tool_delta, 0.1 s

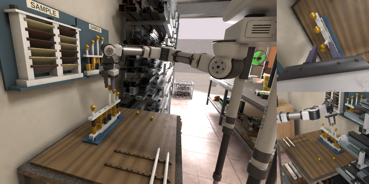R -169 176 829, -3 96 28, 85 17 -50, 38. Base. Camera 447, 1 24 97, 100 -4 0

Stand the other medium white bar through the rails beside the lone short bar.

R500500498500500500500 B500500500
